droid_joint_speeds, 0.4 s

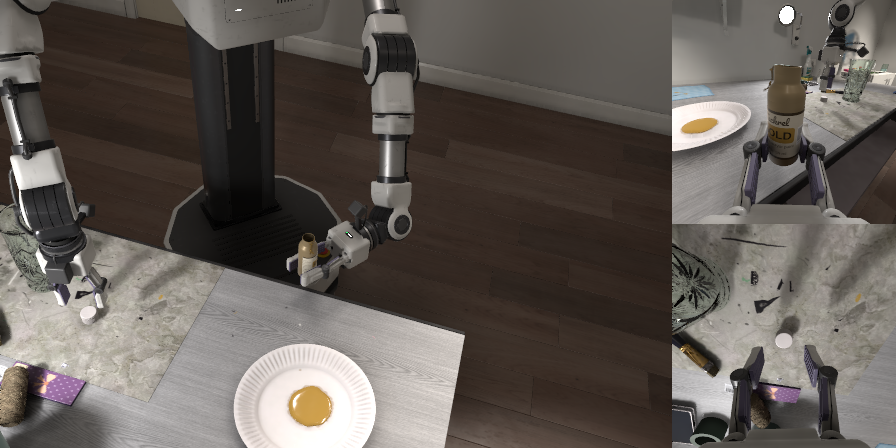R joints 119 40 84 -34 -33 23, 532 -531 66, 0 0 -100, 50 87 0, 52. L joints 78 -19 44 112 -71 30, 640 -167 72, 17 -99 0, -99 -17 0, 31. Torso joints 658. Camera 1295 -514 939, -60 38 -71, 47 88 7

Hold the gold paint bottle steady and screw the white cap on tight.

[-0.21, -0.05, -0.09, 0.18, 0.13, -0.13, 0.46, 0.00, 0.00, 0.00, 0.00, 0.00, 0.00, 1.00, 0.000]
